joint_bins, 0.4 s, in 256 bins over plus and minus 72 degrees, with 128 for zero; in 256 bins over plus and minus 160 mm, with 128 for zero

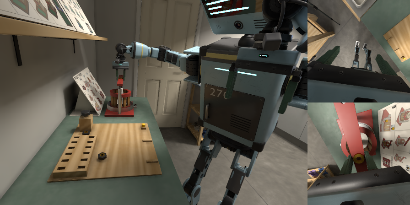R joints 92 110 -74 85 -86 94 -80, 212 -732 241, -1 0 -100, 82 -57 -1, 36. L joints 116 36 -68 108 107 -114 78, 402 159 384, 0 0 -100, 0 -100 0, 110. Torso joints 481. Base. Camera 852 258 494, -67 -66 -34, -72 69 8

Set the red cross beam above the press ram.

127 128 123 128 129 122 128 60 128 128 128 128 128 128 128 255 128 128 128 128
